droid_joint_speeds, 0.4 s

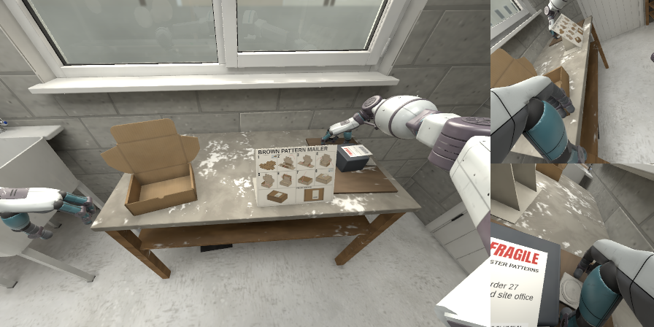R joints 99 65 -84 38 133 -75 -93, 704 -763 796, 0 0 -100, 58 81 0, 40, tips 22 16 147, 22 98 146, 9 55 93. L joints 103 72 -79 105 114 -64 -57, 638 333 906, 0 0 -100, -15 99 0, 70, tips 21 -13 153, 30 -104 155, 6 -104 155. Torso joints 404. Base. Head -24 43. Camera 222 -33 1361, 67 -30 -68, -41 -91 0

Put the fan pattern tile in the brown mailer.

[0.03, -0.01, -0.13, -0.02, 0.10, 0.03, -0.04, 0.74, 0.003, 0.013, -0.024, 0.004, -0.015, -0.024, 0.000, 0.000, 0.000, 0.00, 0.00, 0.00, 0.00, 0.00, 0.00, 0.00, 0.41, 0.000, 0.000, 0.000, 0.000, 0.000, 0.000, 0.000, 0.000, 0.000, -0.001, 0.000, 0.000, 0.000, 0.00, 0.00]
